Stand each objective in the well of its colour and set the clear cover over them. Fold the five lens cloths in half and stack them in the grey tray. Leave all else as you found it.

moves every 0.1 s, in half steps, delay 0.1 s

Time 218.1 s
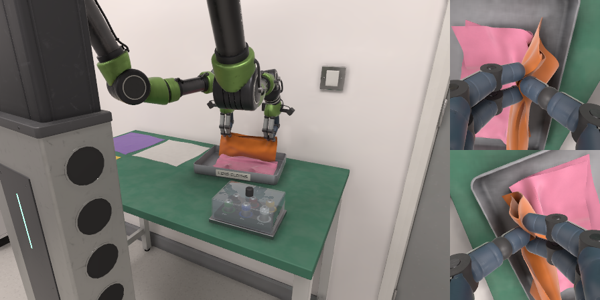C520 R546585519500600500445500417000t500496642i512507644m488507645e507523422 L503585534500600500533500595000t500505642i512491645m488492645e428527464

R491530469 L489528470
R491528469 L489528470
R491528469 L489528470
R489528470 L488528471
R489530470 L487530470
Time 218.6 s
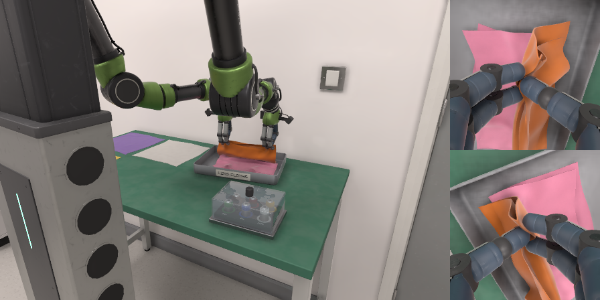C520 R544592513500600500445500417000t500496642i512507644m488507645e505526417 L501592528500600500533500595000t500505642i512491645m488492645e425529460

R488530471 L488530471
R489532470 L489532470
R491532472 L489532473
R491532472 L489532473
R489532473 L490532475
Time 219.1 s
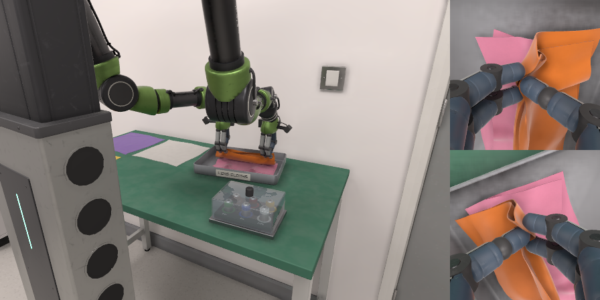C520 R542598507500600500445500417000t500496642i512507644m488507645e503528412 L499598522500600500533500595000t500505642i512491645m488492645e422530457

R489532473 L489532473
R490528475 L489528473
R492524473 L489524473
R492518473 L490518475
R491514476 L490514475
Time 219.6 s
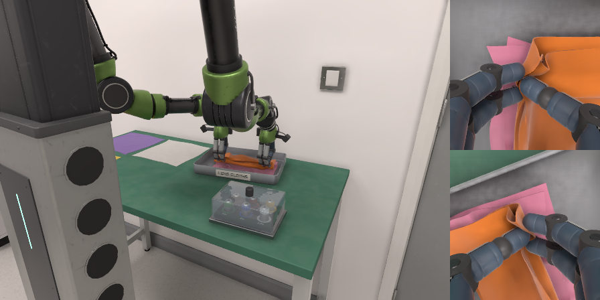C520 R540605502500600499445500417000t500496642i512507644m488507645e502529407 L497605517500600500533500595000t500505642i512491645m488492645e419531455

R491510476 L493510478
R492506481 L492508481
hold
hold
hold
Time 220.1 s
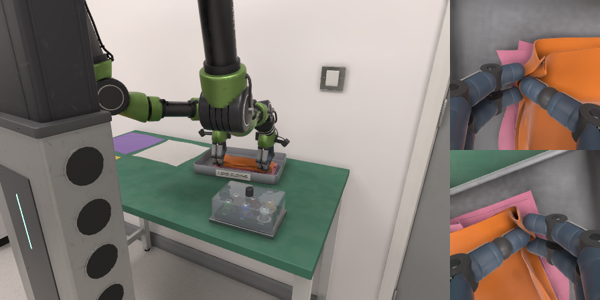C520 R539607498500600500445500417000t500496642i512507644m488507645e501530404 L496607513500600500533500595000t500505642i512491645m488492645e418531453

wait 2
R500502500t500513493i500489495m500487494 L499500498t500486492i500513494m500513494
Rt500504498i500497499m500495498 L498502501t500496498i500505498m500505498
R501504502t500491503i500507502m500506501 L500504503t500509503i500495501m500495501
R501504502t500488504i500509503m500509502 Lt500512504i500493502m500492502
R501504504t500484504i500513503m500513502 L500502503t500516504i500489502m500488502
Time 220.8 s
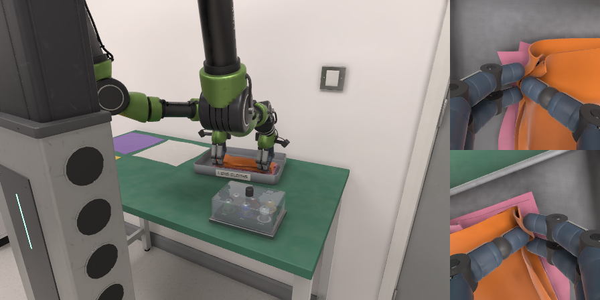C520 R539607498500600499445500417001t500492643i512509645m488509645e501530405 L496608513500600500533500595001t500509643i512490645m488491645e418531454

Rt500492502i500506501m500507501 L502500503t500508501i500494501m500493501
R500498503t500494500i500506500m500506500 Lt500506500i500494500m500494500
R500498503t500496500 L502498503
R501498504t500495500i500504500m500504500 L500498503t500504500i500496500m500496500
Rt500496500i500504500m500504500 L501498504t500504500i500496500m500496500
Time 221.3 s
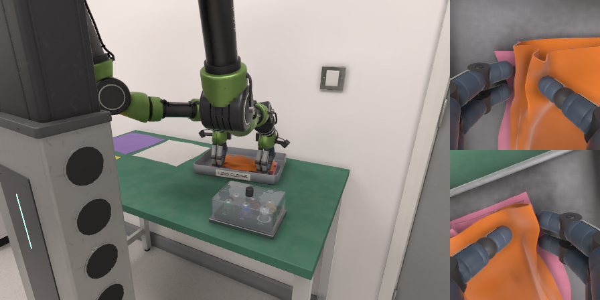C520 R539608499500600499445500417024t500478646i512520647m488520646e501530406 L496608514500600500533500595024t500521645i512480646m488480646e419531454

R501498504t500496500
L500498503m500498500
R500498503t500499500
hold
hold
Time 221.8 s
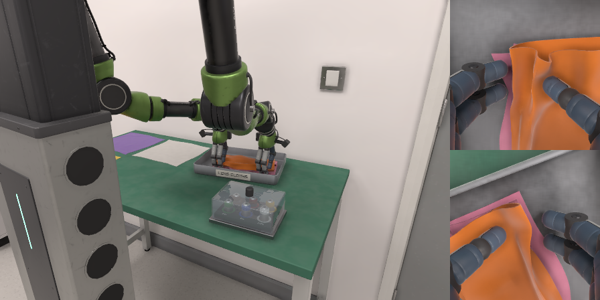C520 R539608500500600500445500417032t500474646i512524647m488524646e502530407 L496608515500600500533500595031t500525645i512476646m488476646e419531454

hold
R499486498t500497500i500503500m500503500 L499488498t500503500i500497500m500497500
R499474498 L499474498
R498456501502498499500t500498500i500503500 L498456501i500497500m500497500
R498444504 L498444504500502500500
R497434512m500501500 L498434514500506500500
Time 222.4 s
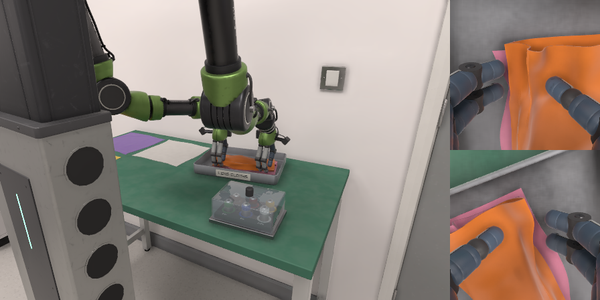C520 R539603500500600500445500416037t500472646i512527647m488526647e501530405 L496603515500600500533500595037t500528645i512473646m488473647e418531454

R496430521500498500500 L496430521500510500500
R495432527498496501500 L495430527500510500500
R495436527 L494436528500510500500
R496442524500496500500 L494444525500510500500
R498450520 L494450522500508500500
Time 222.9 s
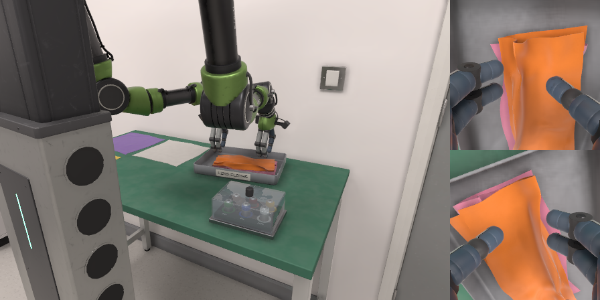C520 R539590505500600500447500415038t500472646i512527647m488527647e502529409 L496590520500600500539500592038t500528645i512473646m488473647e417531455

R497458515500498500500 L495458517500506500500
R497466512 L497466512500504500500
R498478507 L498478507500504500500
R498488504 L498488504
hold
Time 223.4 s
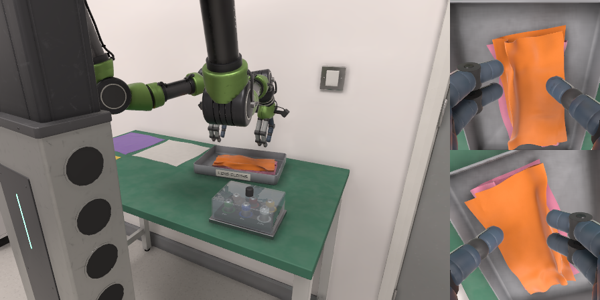C520 R538582508500600500448500415038t500472646i512527647m488527647e502528411 L495582523500600500542500591038t500528645i512473646m488473647e418531456

hold
hold
hold
B500506500
B499516500
B497528500
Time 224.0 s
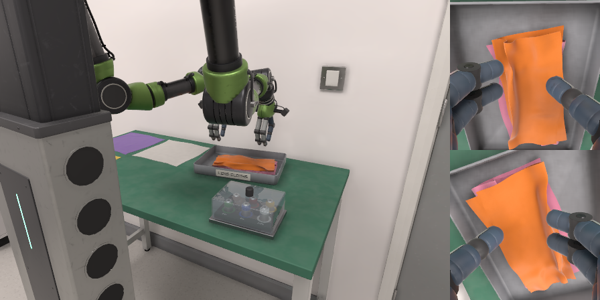C520 R538582509500600500448500415038t500472646i512527647m488527647e500528412 L494582524500600500543500590038t500528645i512473646m488473647e416531457

B496539500
B495549500
B495557500
B494562500
B494566500
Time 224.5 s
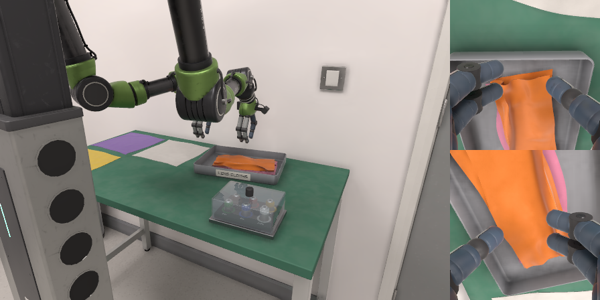C520 R516582520500600500448500415038t500472646i512527647m488527647e477528425 L473582535500600500543500590038t500528645i512473646m488473647e393531469

B494567500
B494566500
B494563500
B494558500
B495550500
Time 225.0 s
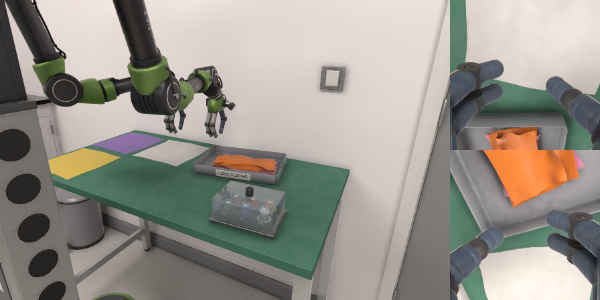C520 R487582536500600500448500415038t500472646i512527647m488527647e448528440 L443582551500600500543500590038t500528645i512473646m488473647e364531485

B496541500
B498531500
B499519500
B499508500
hold
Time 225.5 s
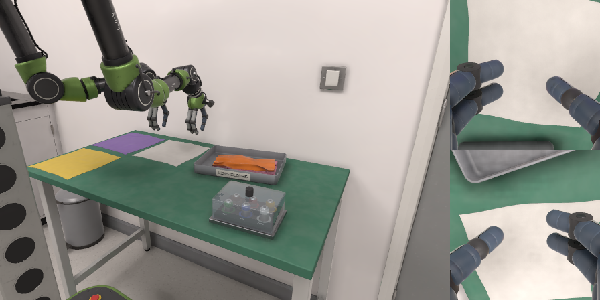C520 R472582545501600500448500415038t500472646i512527647m488527647e436528447 L428582560500600500543500590038t500528645i512473646m488473647e352531492

hold
hold
hold
hold
R490512503 L490510510500502500500
